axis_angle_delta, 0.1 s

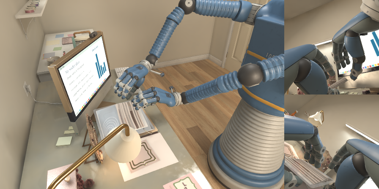R 949 -221 151, 64 24 -73, 51 58 63, 58, tips 27 34 198, 37 118 200, 7 118 200, -22 119 194. L 894 -164 111, 90 -17 -40, -43 -30 -85, 47, tips 26 -38 198, 37 -110 200, 7 -111 199, -22 -112 194. Camera 1159 733 815, -26 -79 -56, -94 33 -3

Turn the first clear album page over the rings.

right position: 0.2 -4.5 1.3; rotation: 0.87 0.31 0.39 0.2; gripper: 5.9; thumb: 0.0 -0.2 0.0; index: 0.0 0.0 0.0; middle: 0.0 0.0 0.1; ring: 0.0 0.0 0.0
left position: 0.1 0.7 2.6; rotation: -0.65 0.30 0.70 12.0; gripper: 4.6; thumb: 0.0 -0.1 0.0; index: 0.0 0.0 0.0; middle: 0.0 0.0 0.0
